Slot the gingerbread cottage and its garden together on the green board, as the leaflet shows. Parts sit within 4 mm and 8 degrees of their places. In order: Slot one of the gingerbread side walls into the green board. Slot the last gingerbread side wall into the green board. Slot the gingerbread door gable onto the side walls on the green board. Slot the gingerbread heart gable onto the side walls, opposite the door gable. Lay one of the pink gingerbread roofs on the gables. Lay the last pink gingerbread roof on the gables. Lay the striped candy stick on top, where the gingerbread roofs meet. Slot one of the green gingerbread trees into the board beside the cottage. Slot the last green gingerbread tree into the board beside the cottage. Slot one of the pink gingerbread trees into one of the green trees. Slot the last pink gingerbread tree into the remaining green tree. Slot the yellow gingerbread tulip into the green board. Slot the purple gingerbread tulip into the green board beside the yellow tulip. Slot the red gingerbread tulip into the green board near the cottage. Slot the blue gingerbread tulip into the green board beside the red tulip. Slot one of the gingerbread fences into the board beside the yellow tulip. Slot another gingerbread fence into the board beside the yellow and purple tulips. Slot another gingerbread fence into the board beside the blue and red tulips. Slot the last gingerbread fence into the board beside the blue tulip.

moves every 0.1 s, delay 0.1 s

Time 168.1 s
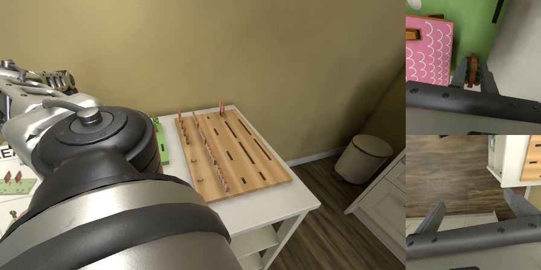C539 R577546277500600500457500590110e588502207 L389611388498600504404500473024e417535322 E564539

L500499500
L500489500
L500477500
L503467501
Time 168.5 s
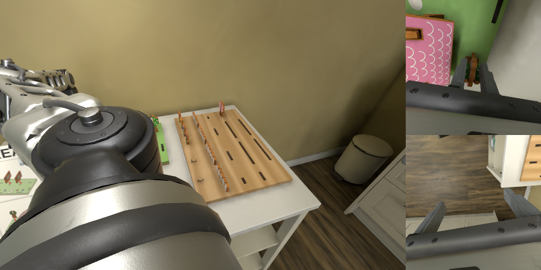C539 R577546277500600500457500590110e588502206 L390608388499600504404500473024e417532321 E564539

L508461503
L519466507500502500500
L528475510499504501500
L525486509499509503500
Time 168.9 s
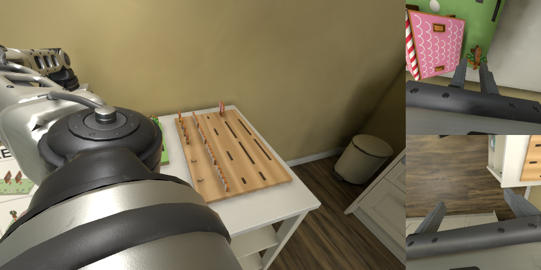C539 R577546277500600500457500590110e588502207 L395593390498600504403499475024e417523320 E564539

L517494506499514505500
L512497505498517506500e505491505
L513498506498518507500
L517499507498518507500
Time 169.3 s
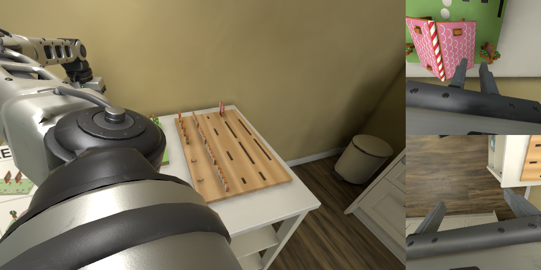C539 R577546277500600500457500590110e588502207 L403589393491600503401491496024e419519322 E564539

L519499507498517507500
L522500508498517507500
L524500509498517507500
L526500510498517506500
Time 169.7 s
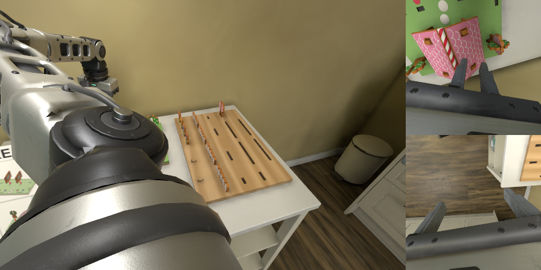C539 R577546277500600500457500590110e588502207 L412589396481598504405480523024e422517325 E564539

L527501510498517506500
L527501510498517507500
L527500511499518507500
L527500511499518506500
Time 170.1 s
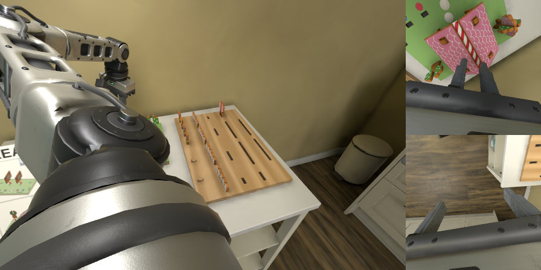C539 R577546277500600500457500590110e588502207 L424589401472596507417472547024e426517329 E564539

L527500511498517506500
L527500511498517507500
L527500511498517507500
L527500511498517507500
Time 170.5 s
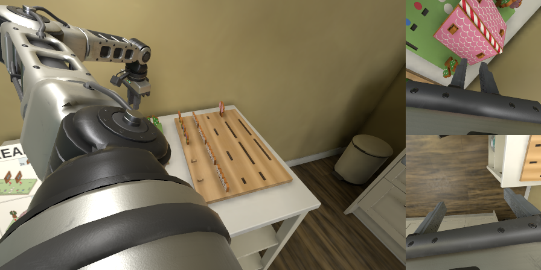C539 R577546277500600500457500590110e588502207 L436589405465593513436466568024e431518334 E564539

L527501511498517507500
L527501511498517507500
L528500511499518506500
L528500512499518506500
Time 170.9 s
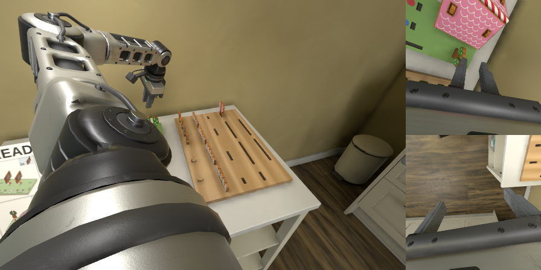C539 R577546277500600500457500590110e588502207 L448589410460589520460463584024e436521339 E564539

L527500512498517507500
L528500511498517507500
L528500511498517507500
L528500512498517507500
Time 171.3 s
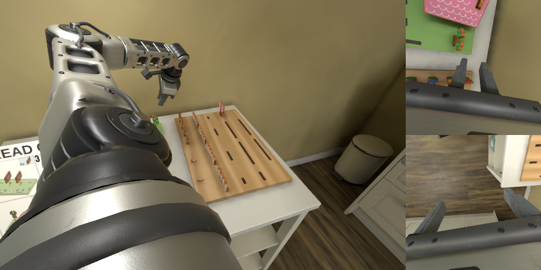C539 R577546277500600500457500590110e588502206 L461589415457586529487462592024e442526344 E564539

L528500512498517507500
L528500511499517507500
L528500511499517507500
L529500512498518506500
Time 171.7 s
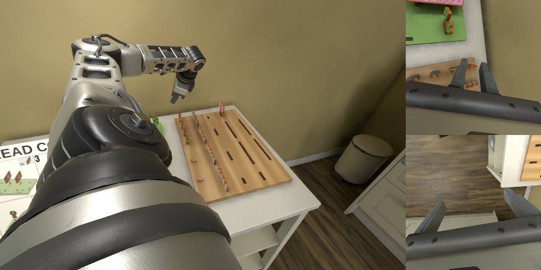C539 R577546277500600500457500590110e588502207 L473589420457582538516465592024e449533348 E564539

L529500512498518506500
L529500512498517507500
L529500511499517507500
L530500511499517507500
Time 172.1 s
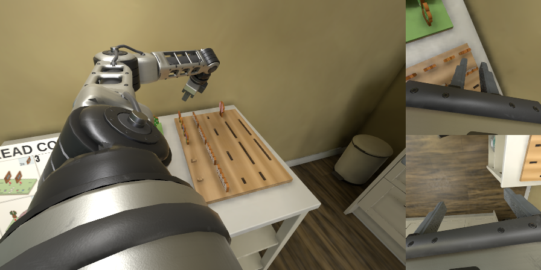C539 R577546277500600500457500590110e588502207 L486589425460579546543471586024e457539350 E564539

L529500511498517507500
L529500511498518507500
L529500512499518506500
L528501511498517506500
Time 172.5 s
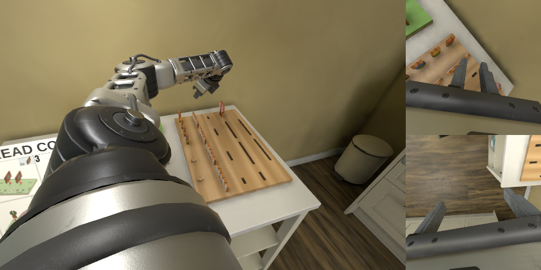C539 R577546277500600500457500590110e588502206 L499589430466577554567479571024e466543352 E564539

L525501509498517507500
L522502508499518507500
L519502507499518507500e507498501
L517502506498517507500e507498501
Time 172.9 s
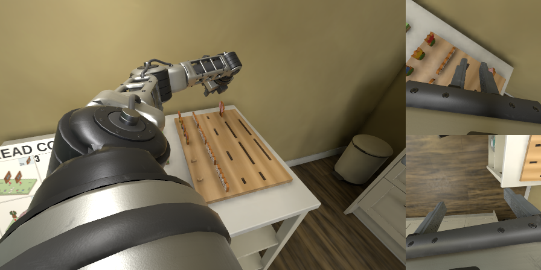C539 R577546277500600500457500590110e588502207 L510590434473575561585489551024e472545352 E564539

L516503506498516506500
L518506506498514505500
L521508507499511504500
L523516508500506502500
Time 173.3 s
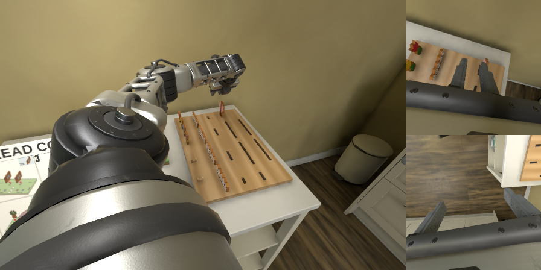C539 R577546277500600500457500590110e588502207 L517592437481575564595499531024e477546352 E564539

L522523508
L515522505
L506517502
L501510501
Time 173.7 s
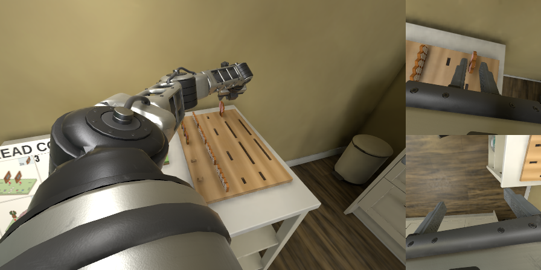C539 R576546277500600500457500590110e588501206 L525600440482574564596500527024e488550351 E564539

hold
hold
hold
L500508500
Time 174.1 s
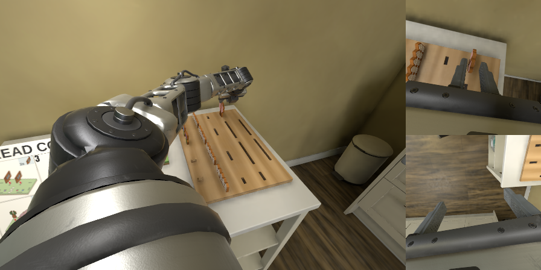C539 R577546277500600500457500590110e588502207 L525602440482574564596500527024e488551351 E564539

L500517500
L501523500
L500523500500500501500
L500519500
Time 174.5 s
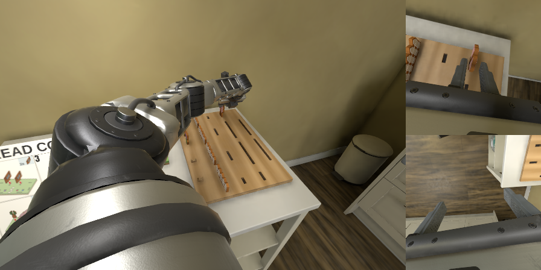C539 R577546277500600500457500590110e588502207 L525611440481574564596500528024e492554349 E564539

L500513500
L500507500
hold
hold
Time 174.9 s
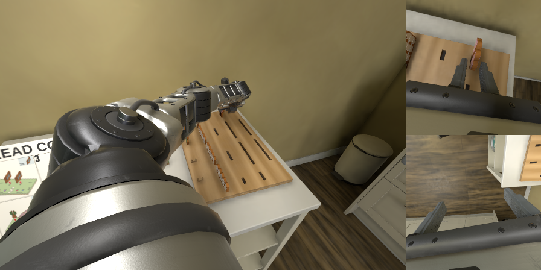C539 R577546277500600500457500590110e588502207 L525615440481574564596501528024e495556348 E564539

L500499500500500500476
hold
L500500500
hold
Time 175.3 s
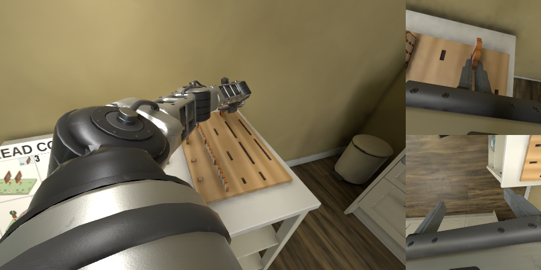C539 R577546277500600500457500590110e588502207 L526615440481574564596501527007e495556348 E564539

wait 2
L500491500
L499480500
L492470497
L484465493
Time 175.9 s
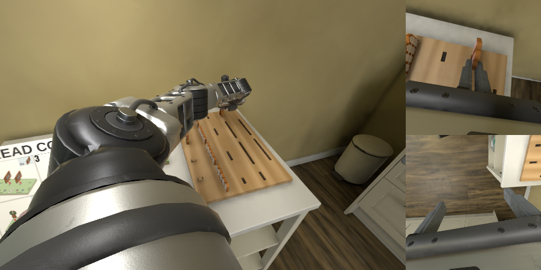C539 R577546277500600500457500590110e588502207 L525609440481574564596501527007e488553350 E564539

L472467488
L463472483
L457478480
L455483479
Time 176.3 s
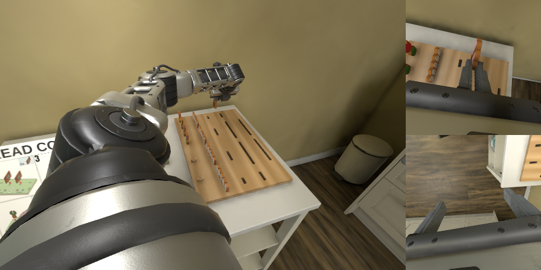C539 R577546277500600500457500590110e588502207 L512595434481574565596500527007e465544351 E564539

L454487479
L453489478
L453489478
L453489478e463464478
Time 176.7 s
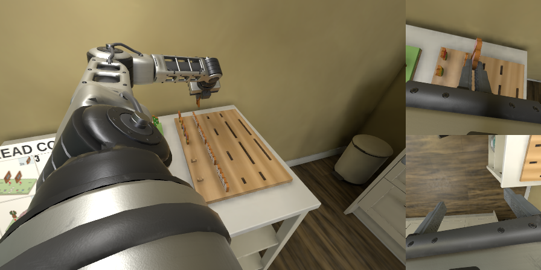C539 R577546277500600500457500590110e588502206 L492589425481574565596500527007e445528345 E564539

L453488479e465467474
L453488479
L454489478
L455489479
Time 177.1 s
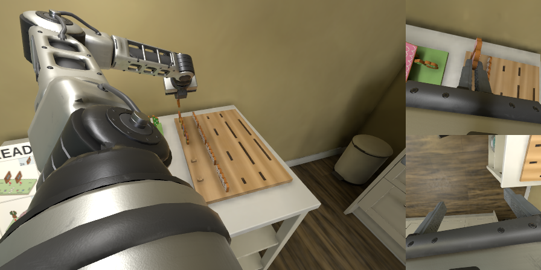C539 R577546277500600500457500590110e588502207 L471584415481574565596500527007e431514333 E564539

L457491480
L460495482e481484470
L467505485
L476514489
